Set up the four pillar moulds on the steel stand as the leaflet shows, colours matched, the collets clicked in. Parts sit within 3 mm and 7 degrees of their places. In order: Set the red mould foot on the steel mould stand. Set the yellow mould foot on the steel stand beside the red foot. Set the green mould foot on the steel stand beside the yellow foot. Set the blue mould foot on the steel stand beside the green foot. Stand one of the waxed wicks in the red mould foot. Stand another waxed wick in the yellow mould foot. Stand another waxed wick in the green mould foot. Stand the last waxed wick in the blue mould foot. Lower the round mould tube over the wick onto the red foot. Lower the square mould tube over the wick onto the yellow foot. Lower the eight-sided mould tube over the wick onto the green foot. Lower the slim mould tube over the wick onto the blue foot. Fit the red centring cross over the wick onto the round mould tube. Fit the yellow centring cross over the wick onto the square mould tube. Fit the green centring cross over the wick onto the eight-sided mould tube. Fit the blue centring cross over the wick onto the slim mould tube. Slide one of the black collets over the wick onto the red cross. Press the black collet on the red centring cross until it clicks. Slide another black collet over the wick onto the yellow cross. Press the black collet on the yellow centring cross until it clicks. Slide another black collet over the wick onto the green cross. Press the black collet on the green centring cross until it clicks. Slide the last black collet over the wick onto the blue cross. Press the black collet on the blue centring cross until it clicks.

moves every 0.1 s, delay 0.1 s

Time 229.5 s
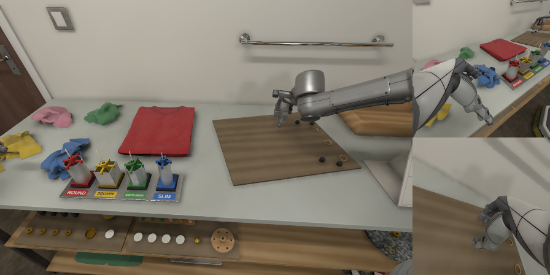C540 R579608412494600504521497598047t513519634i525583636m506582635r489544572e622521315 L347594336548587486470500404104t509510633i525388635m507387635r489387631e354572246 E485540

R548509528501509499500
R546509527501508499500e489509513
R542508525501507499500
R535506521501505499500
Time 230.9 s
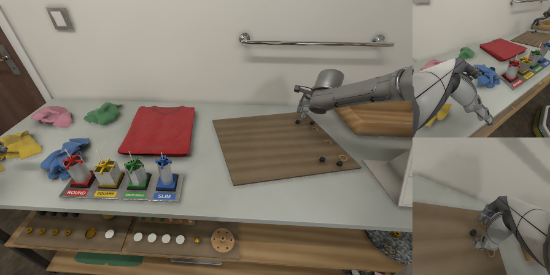C540 R609615429496600506537496593047t513519634i525583636m506582635r489544572e617528322 L347594336548587485470500404104t509510633i525388635m507387635r489387631e354572246 E485540

R499499499
hold
hold
R501509499t500501500i500497500m500498500
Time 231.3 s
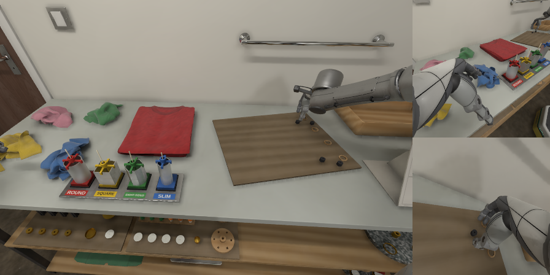C540 R609615429496600506537496593047t513519634i525583636m506582635r489544572e617528322 L347594336548587485470500405104t509510633i525388635m507387635r489387631e354572246 E485540

R501518500499500499500t501505500i500494500m500495500
R501521500t501508500i500491500m500492500
R500517500500500500500t502510500i500490500m500490500
R500510499t502510500i500489500m500489500
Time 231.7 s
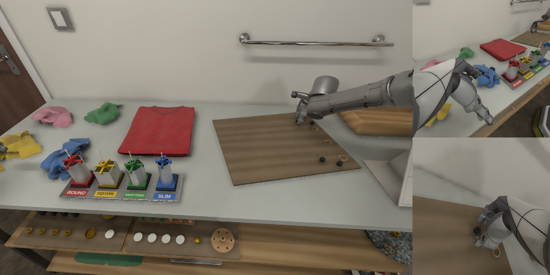C540 R609622430497600504537497593035t514525634i525576636m506576635r489544572e616531324 L347594336548587485470500404104t509510633i525388635m507387635r489387631e354572246 E485540

Rt502510500i500489500m500489500
R500499498t502510501i500494500m500495500
Rt500502500i500495499m500495500
Rm500499500
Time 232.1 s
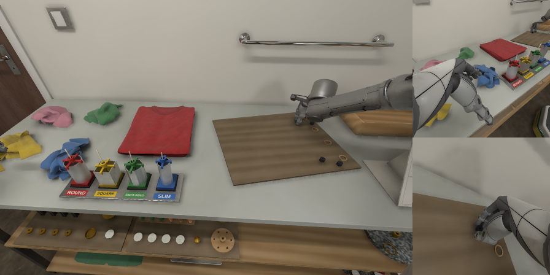C540 R609624430496600505537497593013t516536635i525565636m506565636r489544572e616533324 L347594336548587486470500404104t509510633i525388635m507387635r489387631e354572246 E485540

Rt500503498i500496499m500497499r500500499
Rt501510497i500495499m500497498r500500497
Rt501512497m500495498
Rt501511497i499495498m500495498r500500497
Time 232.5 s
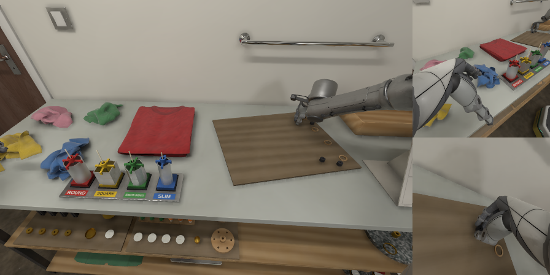C540 R609624430496600505537497593010t516537634i526562635m506563635r489544570e616533324 L347594336548587485470500405104t509510633i525388635m507387635r489387631e354572246 E485540

Rt500509497m500494497r500500497
Rt500509497i498495498r500500497
Rt500509498r500500497
Rt500509497m500495498r500500497e503511500
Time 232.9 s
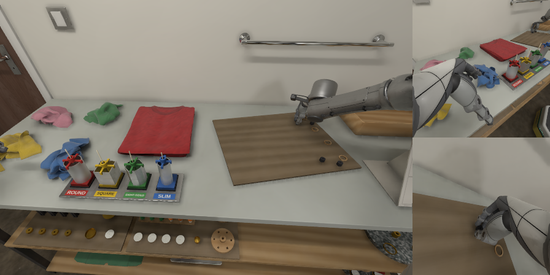C540 R609624430496600505537497593009t516537634i525562635m507563635r489544566e616533324 L347594336548587485470500405104t509510633i525388635m507387635r489387631e354572246 E485540

Rt500510497r500501497e506515498
Rt500510497r500501497e506516498
R500497499t500510497
R500491499t500510497r500501498e502504499
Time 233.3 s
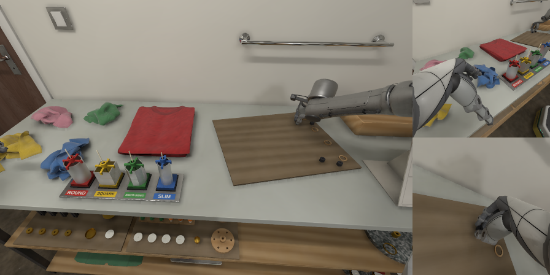C540 R609624430496600505537497593009t516537634i525562635m507563635r489545562e619538323 L347594336548587485470500405104t509510633i525388635m507387635r489387631e354572246 E485540

R496484497t500510497e502497498
R488481493t500510497r500501499
R475479489500499500500t500510497r500501499
R462481485t500510497
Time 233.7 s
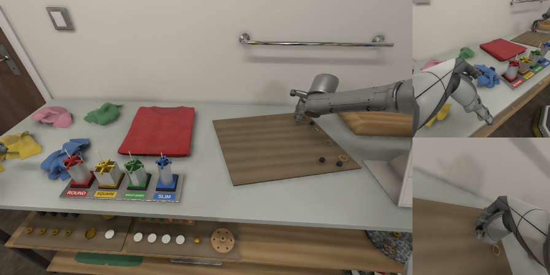C540 R605617428496600505537497593009t516537634i525562635m507563635r489546561e621536321 L347594336548587485470500405104t509510633i525388635m507387635r489387631e354572246 E485540

R454484481500499500500t500510497
R449487480500498500500t500510497e495490502
R449489479t500510497
R448490479499498500500t500510497
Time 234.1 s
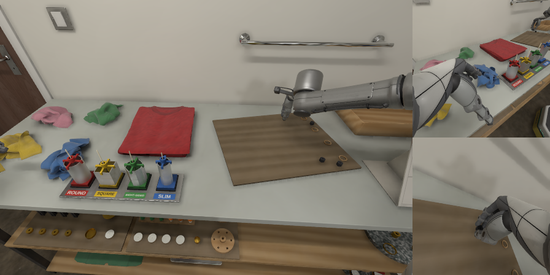C540 R585611421497600506535496594009t516537634i525562635m507563635r489546560e621532320 L347594336548587485470500405104t509510633i525388635m507387635r489387631e354572246 E485540

R447491479499497501500t500510497
R448492479499497501500t500510497
R449492479499497500500t500510497
R448493479499497500500t500510497
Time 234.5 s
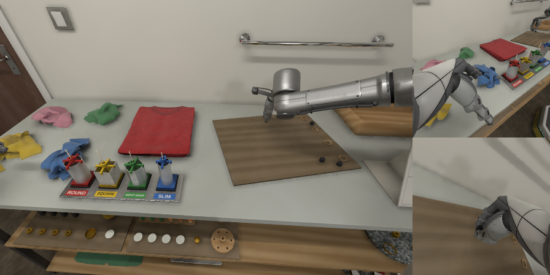C540 R563607412496600505532496595009t516537634i525562635m507563635r489546560e618530322 L347594336548587485470500405104t509510633i525388635m507387635r489387631e354572246 E485540

R449493479500497500500t500510497
R449493479500497500500t500510497e476496516
R448492479t500510497
R448492479499497500500t500510497
